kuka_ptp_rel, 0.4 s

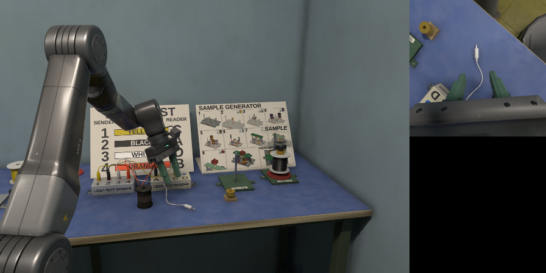R joints -34 44 75 -20 66 -52, 590 196 105, 12 -31 -94, -99 -11 -9, 44. Torso joints 395. Base. Camera -83 -516 535, 73 62 -29, 65 -76 0

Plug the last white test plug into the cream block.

PTP_REL {A1 1.04, A2 4.05, A3 0.69, A4 -11.89, A5 4.06, A6 -2.07}
